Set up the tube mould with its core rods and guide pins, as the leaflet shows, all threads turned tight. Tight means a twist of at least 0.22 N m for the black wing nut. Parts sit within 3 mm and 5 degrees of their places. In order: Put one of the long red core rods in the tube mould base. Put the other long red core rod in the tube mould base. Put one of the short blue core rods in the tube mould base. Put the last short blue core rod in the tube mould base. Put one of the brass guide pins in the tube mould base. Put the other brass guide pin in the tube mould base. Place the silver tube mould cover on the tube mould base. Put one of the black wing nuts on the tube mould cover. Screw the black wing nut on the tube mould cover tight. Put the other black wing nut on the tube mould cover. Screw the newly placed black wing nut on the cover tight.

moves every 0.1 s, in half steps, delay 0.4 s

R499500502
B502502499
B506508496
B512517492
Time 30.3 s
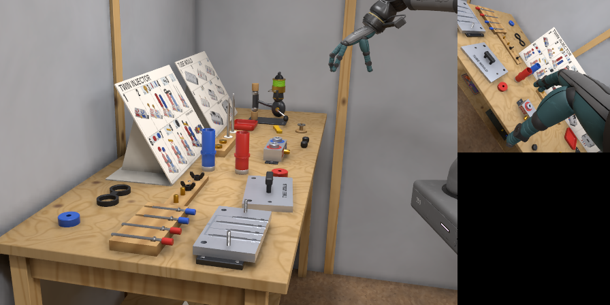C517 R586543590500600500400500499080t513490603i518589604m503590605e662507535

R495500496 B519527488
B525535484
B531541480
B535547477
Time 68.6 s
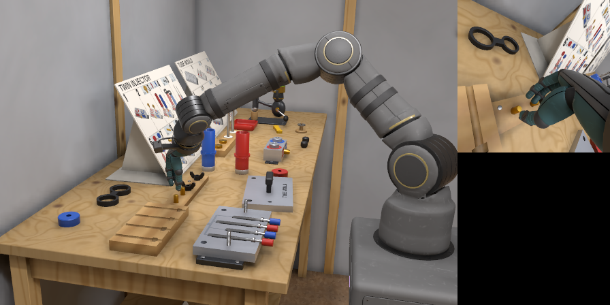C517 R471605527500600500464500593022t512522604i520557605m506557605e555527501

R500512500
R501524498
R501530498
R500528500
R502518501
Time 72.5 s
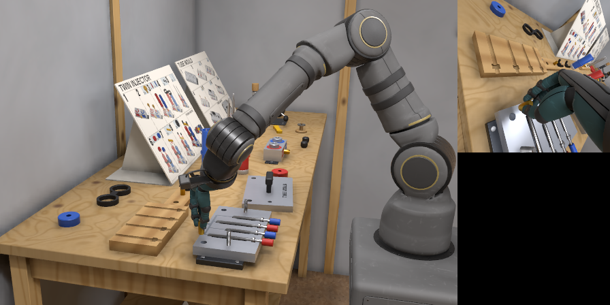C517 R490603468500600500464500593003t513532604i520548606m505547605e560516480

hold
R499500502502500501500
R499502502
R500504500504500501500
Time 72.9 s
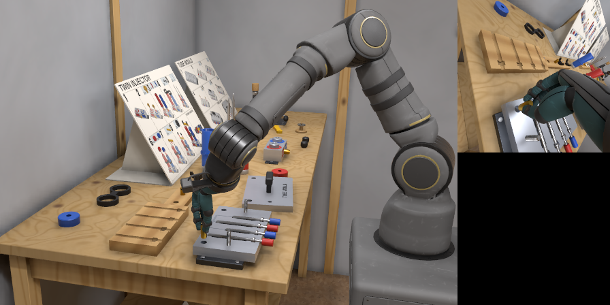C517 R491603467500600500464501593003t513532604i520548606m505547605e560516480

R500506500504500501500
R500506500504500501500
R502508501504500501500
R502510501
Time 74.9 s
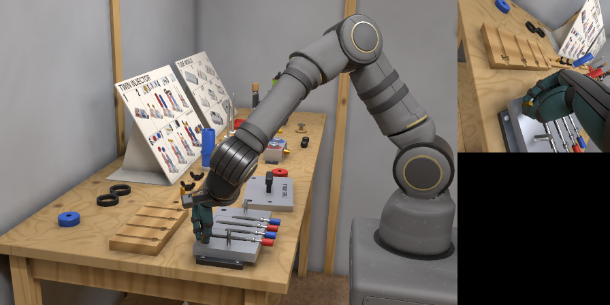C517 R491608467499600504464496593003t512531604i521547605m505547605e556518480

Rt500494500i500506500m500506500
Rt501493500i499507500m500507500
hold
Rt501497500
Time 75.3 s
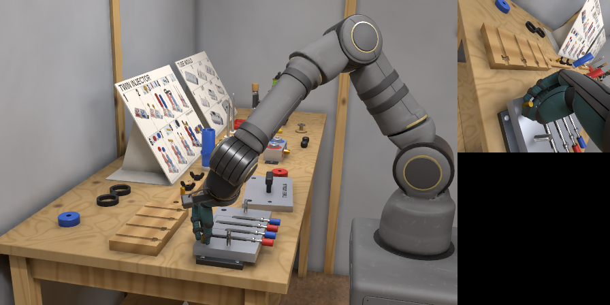C517 R491608467499600504464496593008t511529604i521549605m505550605e556518480

R500496503
R499482507500498500500
R496468517500494500500
R488466550498484499500
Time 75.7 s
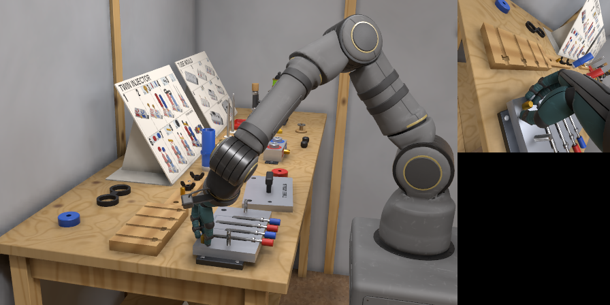C517 R491608467499600504464496593021t512522604i520556605m505556605e556518480

R481478585498474499500e546480526
R474490615498466499500
R473498627498462499500
R472500628497460500500
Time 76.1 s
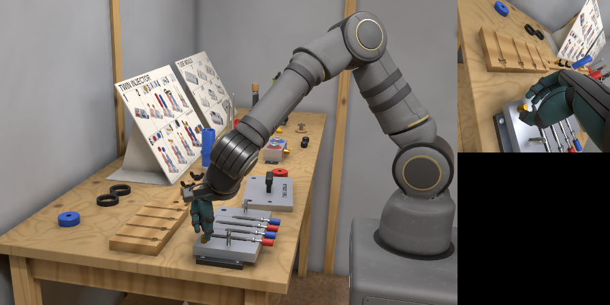C517 R490604470499600503461497592021t512522604i520556605m505556605e560516480

R472502628497460500500
R472502628499462502500
R472502628500462500500e511516560
R472504628500460500500
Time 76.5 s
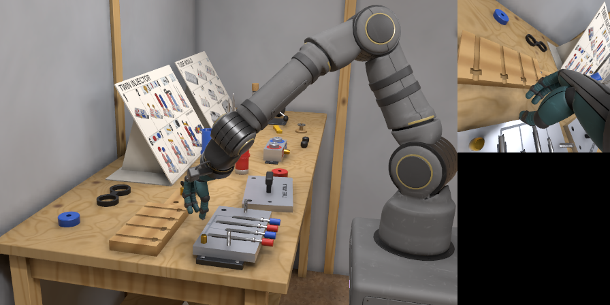C517 R485603490500600502441498581021t512522604i520556605m505556605e567514486

R472504628498460499500
R471504626498460499500
R472506621498462499500
R477508602500468500500
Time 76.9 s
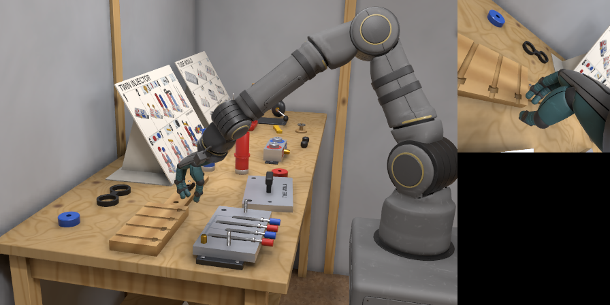C517 R480604513500600501424499565021t512522604i520556605m505557605e569516496

R483510576500476500500
R490506541
R496502517502494501500
R499500504
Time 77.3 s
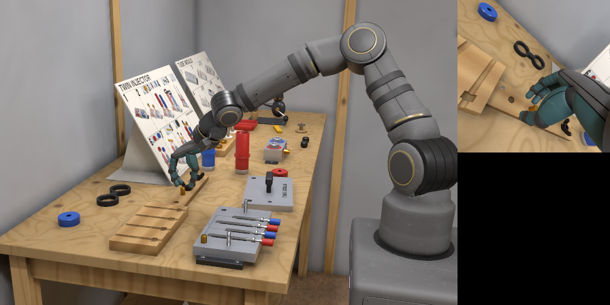C517 R476605534501600500411501546021t512522604i520556605m505557605e570526512

hold
hold
R501512498
R501524498e497510507
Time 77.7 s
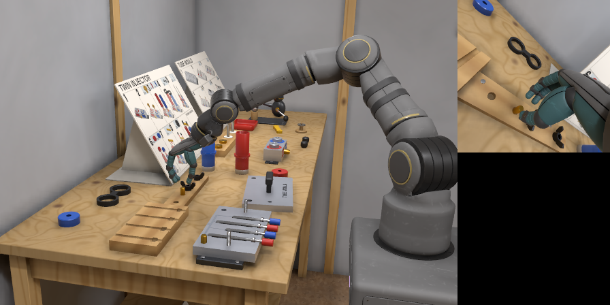C517 R475606540500600500409500541021t512522604i520556605m505557605e571530516

R501532498e495512509
R500528500e494512508
R500518500e495506503
Re497502500
hold
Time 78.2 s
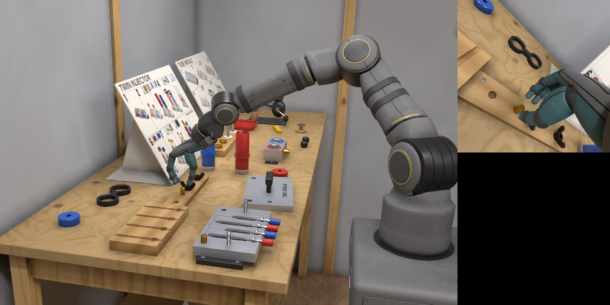C517 R475608539500600500409500541021t512522604i520556605m505557605e570531517

hold
Rt500503500i500498500m500498500
Rt500505500i500495500m500496500
hold
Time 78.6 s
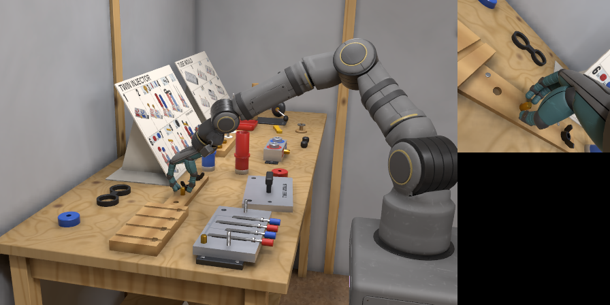C517 R475611539500600500409500541021t512522604i520556605m505557605e570532517

Rt500504500i500495500m500496500
Rt500504500i500495500m500496500
Rt500504500i500495500m500496500
Rt500504500i500495500m500496500
Rt500504500i500494500m500496500
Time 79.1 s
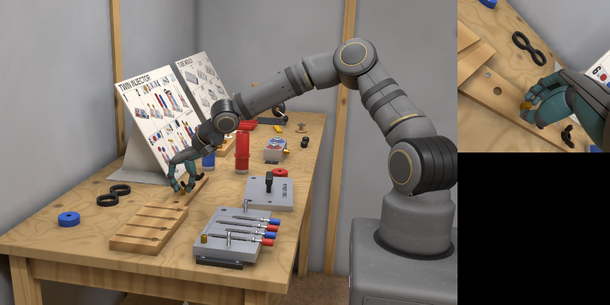C517 R475611539500600500409500541013t512526604i520552605m505553605e570532517

Rt500501500i499499500m501500500
Rt501505498i499497498m500499499
Rt501511496i498496497m500497498
Rt502514495i498493497m499494497
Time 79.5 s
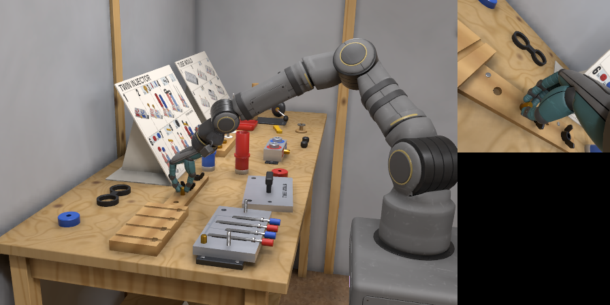C517 R475611539500600500409500541006t512529605i521547606m505549605e570532517

R500496500
R502478497500502500500
R509458489500508500500
R524452470500520500500
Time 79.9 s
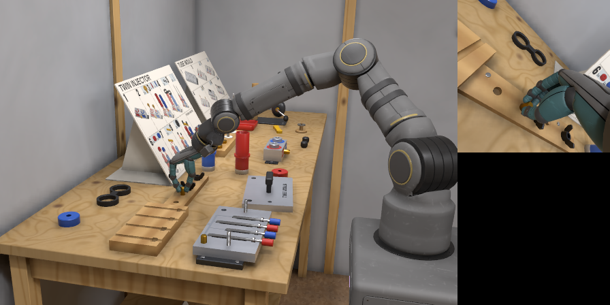C517 R475611539500600500409500541004t512531604i520547605m505549605e570532517

R537460450498532499500
R547476438498542499500
R550486435498546499500
R551494433500546500500
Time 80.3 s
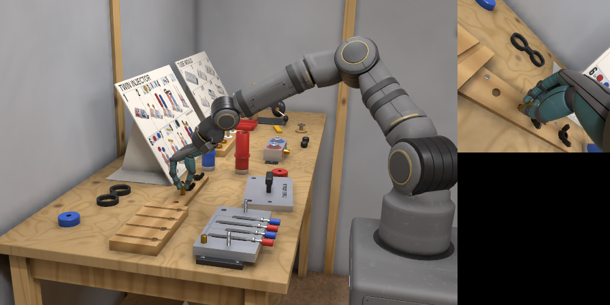C517 R475607538500600500410500543003t513532604i520546605m504549605e571528514

R551496436500546500500
R551498436500546500500
R551500436500546500500
R551500433500546500500
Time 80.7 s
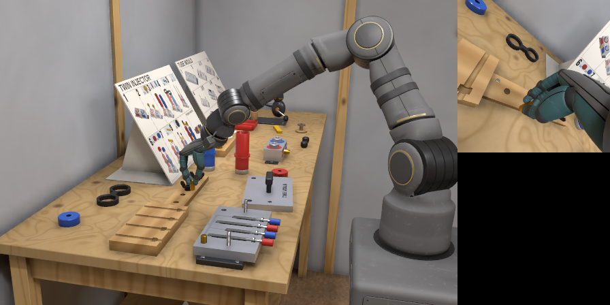C517 R484603528500600500423501564003t513532604i520546605m504549605e573516499

R548500436500544497500
R540500447500536497500
R531500461498528499500t501511496
R517500478
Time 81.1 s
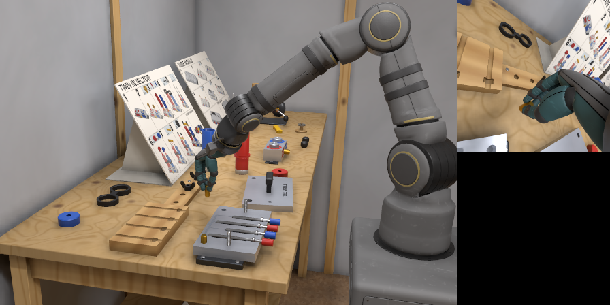C517 R493602516499600500444500583003t513532604i520546605m504549605e575511487

R507500491500508500500
hold
R499500502
hold
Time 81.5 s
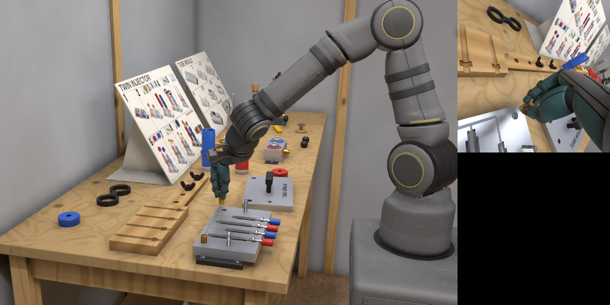C517 R500603507500600500463500593003t512532604i520546605m504549605e576510482

hold
R500502500
R498504499503500500500
R498506499
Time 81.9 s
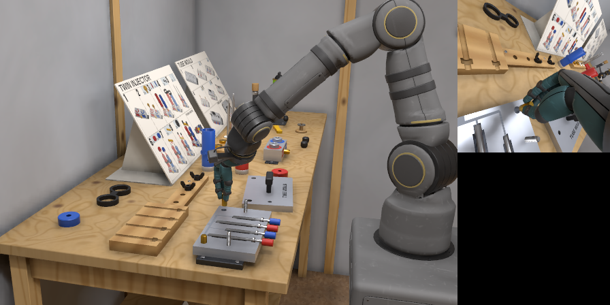C517 R500603506500600500464500593003t512532604i520546605m504549605e576510482

R497506498506500499500
R497506498
R497508498504500501500
R500512500
R500514500
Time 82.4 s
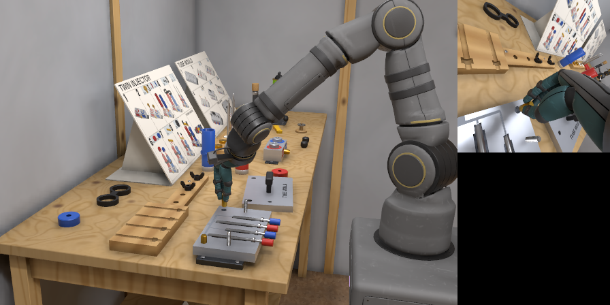C517 R500603506500600501464499593003t512532604i520546605m504549605e575510483

R500514500
R500512500e493506515
R502512501e493506515
R500512503e493504512
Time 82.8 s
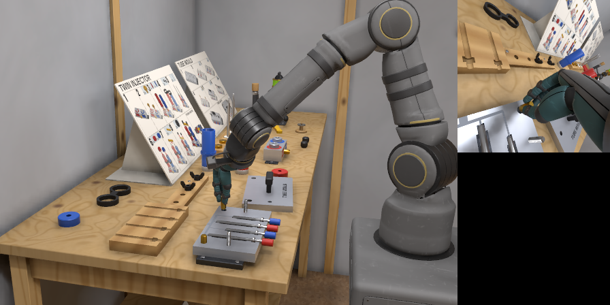C517 R500605506500600504464497593003t512532604i520546605m504549605e573511483

R499508502
Rt500510496i499494498m500493497
hold
hold
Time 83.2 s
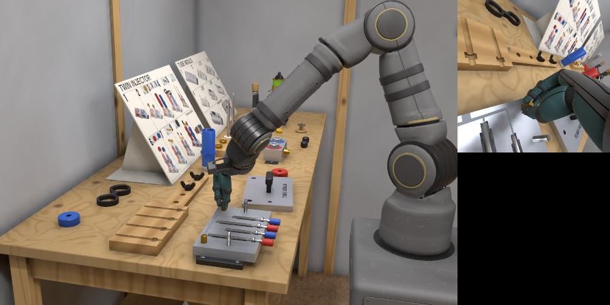C517 R500607505500600504464497593003t512532604i520546605m504549605e572512486

Rt500506499i499498499m500497499
Rt500501500i500501500m500501500
Rt500499500i500502500
Rt500499500i500502500m500502500
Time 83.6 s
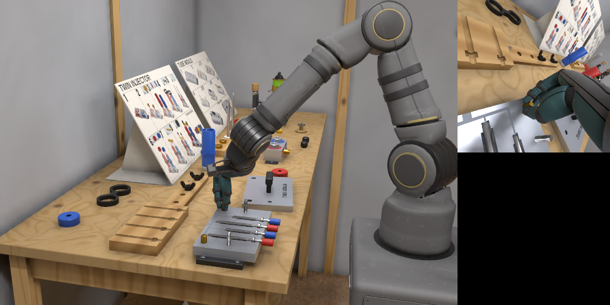C517 R500608505500600504464496593003t512531604i520545605m504548605e572512486

Rt500498500i500503500m500502500
Rt500498500i500503500m500503500
Rt501493500i500509500m500507500
Rm501505500
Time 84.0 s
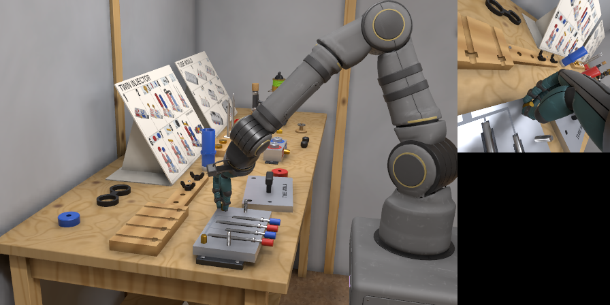C517 R500608505500600504464496593006t512530604i520547605m504550605e572512486

Ri500506500
Ri500502500
hold
hold
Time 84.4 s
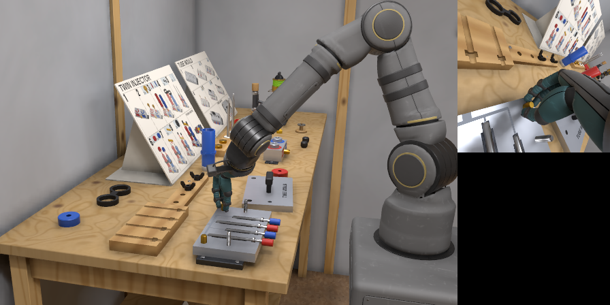C517 R500608506500600504464497593015t512526604i520553605m504554605e572512486

R500478503t500497500i500503500m500503500
R505458509500502500500t500491500i500508500m500509500
R524442534500510500500t500486500i500513500m500514500
R543446562498520499500t500483500i500517500m500517500
R561458590498530499500t500482500i500518500m500518500
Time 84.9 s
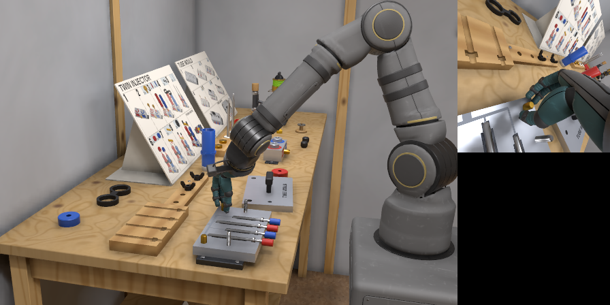C517 R500608506500600504464497593021t512522604i520557605m505556605e572512485

R568474603496534499500t500486500i500514500m500514500
R575486608497536500500m500508500
R575492611497538500500
R575494608497538500500
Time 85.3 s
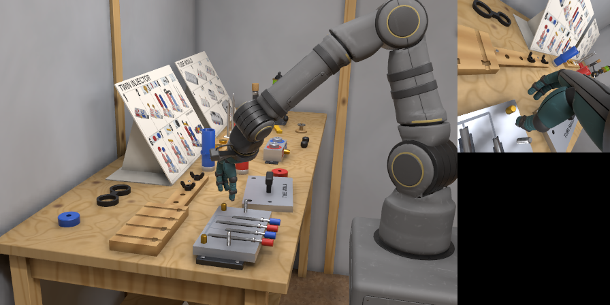C517 R504599512500600503471497596051t512508605i520572605m505572605e580508479

R572496606497536500500
R560498589498530499500
R546500567500522500500
R526500538500512500500
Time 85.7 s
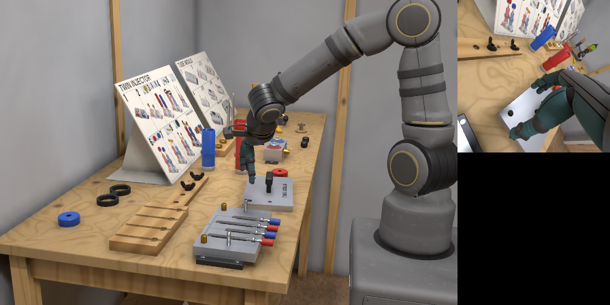C517 R518596531500600501493499600073t512496604i520583605m505582605e583508479

hold
hold
hold
hold
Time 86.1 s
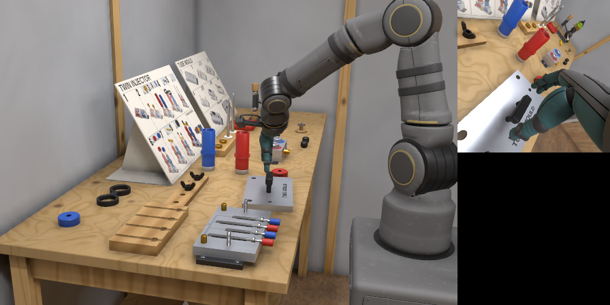C517 R528596546500600499511501599074t512496604i520583605m505582605e583508482

hold
R500514500
R500530500501502498500
R500544500
R498544499
R498540499
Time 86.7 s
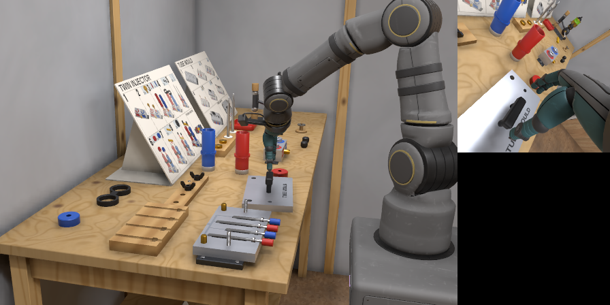C517 R529596547500600500512500599074t512496604i520583605m505582605e583508482

R498534499
R499522502
hold
hold
